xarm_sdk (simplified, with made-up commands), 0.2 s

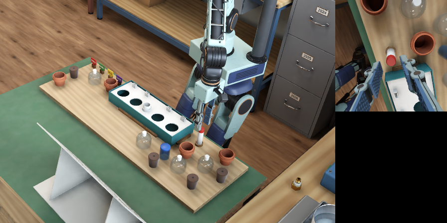R 340 339 131, 1 0 -100, 97 24 1, 38. Base. Camera 1220 1326 1230, -46 -63 -63, -84 53 9
arm.set_servo_cartesian([339.7, 338.7, 131.5, 179.6, 0.3, 103.7])
arm.set_gripper_position(235)
base.move(0.0, 0.0, 0.0)

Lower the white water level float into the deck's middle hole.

arm.set_servo_cartesian([339.9, 340.1, 114.5, 179.8, -0.2, 103.7])
arm.set_gripper_position(205)
base.move(-0.1, 0.0, 0.0)
